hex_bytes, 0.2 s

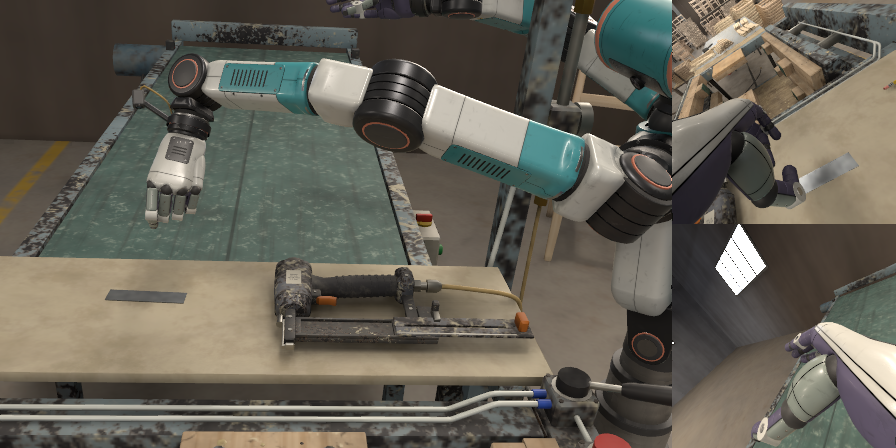R 19 200 1261, -93 28 -24, -27 -7 96, 93, tips 15 -10 122, 21 103 119, 4 105 123, -13 105 119, -28 101 98. L -244 478 898, -20 98 2, -2 -3 100, 19, tips 17 -21 105, 17 -75 105, 6 -36 87, -9 -31 79, -18 -33 70. Camera 618, 3 46 89, 100 -6 0

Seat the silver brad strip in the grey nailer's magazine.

7FE81580680080080000080080080080080080080080080080080080080080080080D7FF89B800800800C9E800800800800800800800800800800800800800800800
